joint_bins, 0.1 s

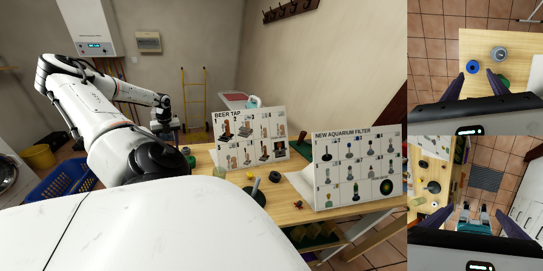R joints 137 3 -98 75 136 -97 72, 370 41 374, 0 0 -100, 0 -100 0, 128. L joints 59 136 -93 97 -68 64 -129, 49 676 81, 0 0 -100, 99 11 0, 67. Torso joints 393. Base. Head 77 32. Camera 91 87 523, 20 82 -54, 97 -23 0

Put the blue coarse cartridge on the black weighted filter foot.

128 128 128 128 128 128 128 255 128 126 125 127 128 125 133 134 128 128 128 128 128 128
